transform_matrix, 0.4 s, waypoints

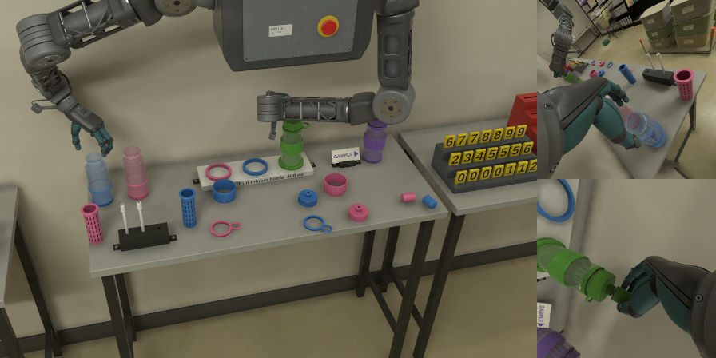R 330 -116 239, 36 -85 -38, 87 45 -18, 23, tips 16 27 124, 23 66 125, 6 66 124, -10 43 56. L 291 510 202, 0 0 -100, 49 87 0, 74, tips 15 -2 125, 24 -91 125, 7 -91 125, -10 -40 66. Base. Camera -1210 346 1213, 76 -19 -62, -23 -97 1
right matrix: -0.326 0.874 0.359 0.330 0.265 0.450 -0.853 -0.116 -0.907 -0.183 -0.379 0.239; gripper: 0.023; thumb: 0.016 0.027 0.124; index: 0.023 0.066 0.125; middle: 0.006 0.066 0.124; ring: -0.010 0.043 0.056
left matrix: -0.874 0.485 -0.003 0.291 0.485 0.874 0.001 0.510 0.003 0.000 -1.000 0.202; gripper: 0.074; thumb: 0.015 -0.002 0.125; index: 0.024 -0.091 0.125; middle: 0.007 -0.091 0.125; ring: -0.010 -0.040 0.066
base: 0.000 0.000 0.000

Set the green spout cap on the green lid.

right matrix: -0.325 0.875 0.360 0.329 0.265 0.449 -0.853 -0.114 -0.908 -0.182 -0.378 0.237; gripper: 0.009; thumb: 0.018 0.056 0.113; index: 0.022 0.052 0.120; middle: 0.006 0.052 0.118; ring: -0.010 0.043 0.055
left thumb: 0.015 -0.002 0.124; middle: 0.006 -0.091 0.125
